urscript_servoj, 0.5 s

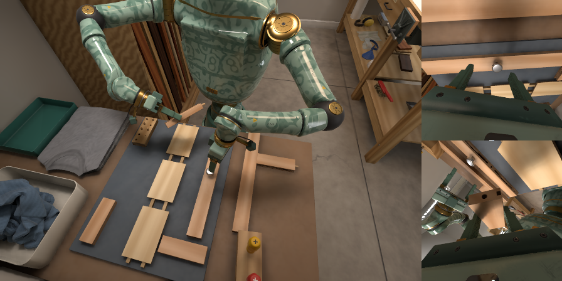R joints 107 30 -121 100 -25 45 20, 417 13 986, -31 80 -52, -41 -60 -68, 50. L joints 67 52 -66 113 106 -105 2, 463 216 913, 10 -14 -99, 99 5 9, 78. Torso joints 314. Base. Camera 805 424 1569, -49 -34 -80, -53 85 -3
servoj([1.8695, 0.5299, -2.1066, 1.7428, -0.4420, 0.7935, 0.3503]) # right
rq_move(140) # right
servoj([1.1768, 0.9018, -1.1478, 1.9735, 1.8436, -1.8279, 0.0347]) # left
rq_move(75) # left
set_torso([0.314])
set_base([0.000, 0.000, 0.0000])

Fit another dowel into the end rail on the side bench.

servoj([1.9803, 0.4356, -2.3553, 1.6309, -0.7512, 0.9985, 1.0295]) # right
rq_move(163) # right
servoj([1.1915, 0.7454, -1.0864, 2.1862, 1.7023, -1.6134, 0.4982]) # left
set_base([0.000, 0.000, -0.0001])
